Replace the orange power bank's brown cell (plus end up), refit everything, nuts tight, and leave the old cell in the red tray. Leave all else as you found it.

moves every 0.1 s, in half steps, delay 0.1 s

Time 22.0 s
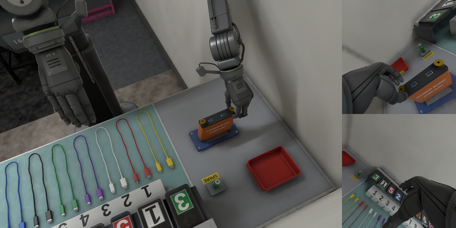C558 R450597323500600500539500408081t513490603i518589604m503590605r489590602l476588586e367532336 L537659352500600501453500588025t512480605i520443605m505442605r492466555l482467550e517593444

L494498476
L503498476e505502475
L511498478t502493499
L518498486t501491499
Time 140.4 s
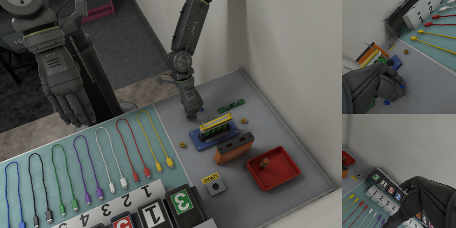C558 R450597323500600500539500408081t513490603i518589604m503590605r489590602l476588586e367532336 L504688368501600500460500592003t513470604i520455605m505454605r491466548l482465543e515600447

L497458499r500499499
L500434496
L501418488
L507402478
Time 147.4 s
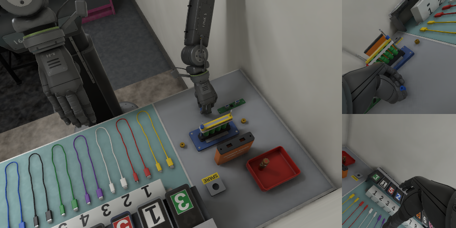C558 R450597323500600500539500408081t513490603i518589604m503590605r489590602l476588586e367532336 L517688373500600500460500592014t513475604i520449605m505448605r492467555l482467550e515595451

Lt500496500i500505500m500505500
Lt500496500i500505500m500505500
Lt500496500i499506500m500505500
Lt500499500i499504500m500501500
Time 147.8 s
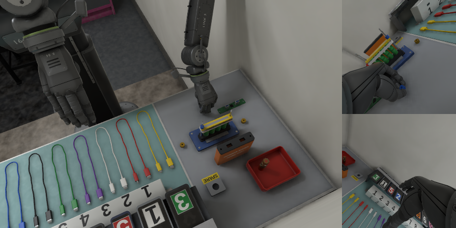C558 R450597323500600500539500408081t513490603i518589604m503590605r489590602l476588586e367532336 L517688373500600500460500592006t512472605i521454606m505453606r492467555l482467550e515595451

Lt501494498i499502498m500502498
L496500502t501489496i499503497m500503497r500500498l500500498
Lt502488496m500504498
Lt501489497i499506498m500505498r500500497l501500498
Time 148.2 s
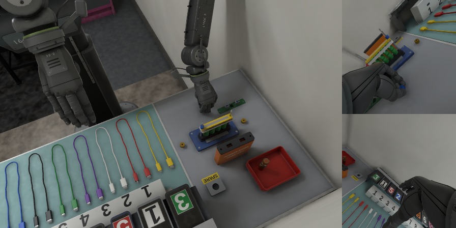C558 R450597323500600500539500408081t513490603i518589604m503590605r489590602l476588586e367532336 L517688373500600500460500592004t513470604i520454605m505454605r492467554l482467549e515595451

Ll501499498
L498488501i498507498m499506497r500500498
L498470501i498506498r500500498l500500498
L501446497
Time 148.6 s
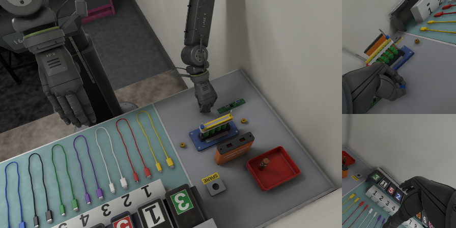C558 R450597323500600500539500408081t513490603i518589604m503590605r489590602l476588586e367532336 L517688373500600500460500592003t512470604i521455606m505454605r492467552l483466547e515595451

L505426493m500505498r500500498l500500498
L514408484
L525394474
L538384460r500499498l500499498
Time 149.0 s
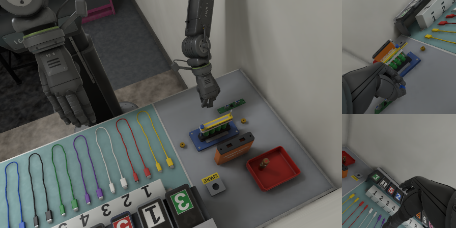C558 R450597323500600500539500408081t513490603i518589604m503590605r489590602l476588586e367532336 L519676372501600500460500592003t512470604i520455606m505454605r492467550l482466545e514590454

L548382449
L559398439
L569424429
L566458431r499499499l500499500
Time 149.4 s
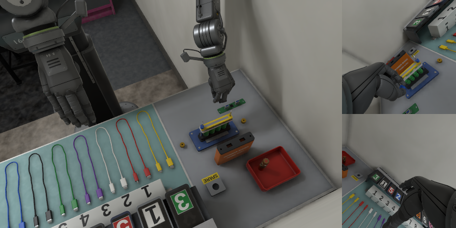C558 R450597323500600500539500408081t513490603i518589604m503590605r489590602l476588586e367532336 L527658363501600501460500592003t512470604i520455606m505454605r492466548l482466543e514586455

L554488443
L535504462
L517506480
hold
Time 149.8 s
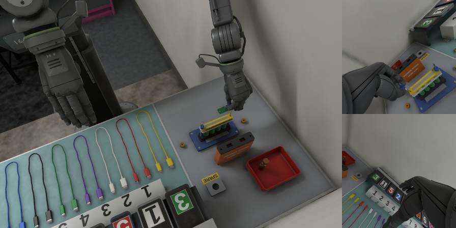C558 R450597323500600500539500408081t513490603i518589604m503590605r489590602l476588586e367532336 L536656354500600501460499592003t512470604i520455606m505454605r491465547l482465543e516592448

L500500500
hold
hold
hold
hold
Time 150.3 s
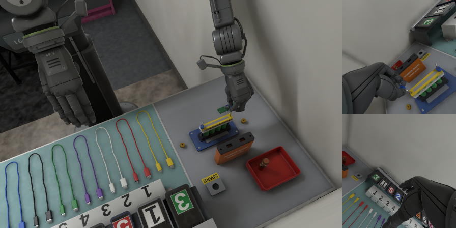C558 R450597323500600500539500408081t513490603i518589604m503590605r489590602l476588586e367532336 L537656353500600500460500592003t512470604i520455606m505454605r491465547l482465543e516593447

L498504501
L496512502
L496516502
L496516502
L498510501
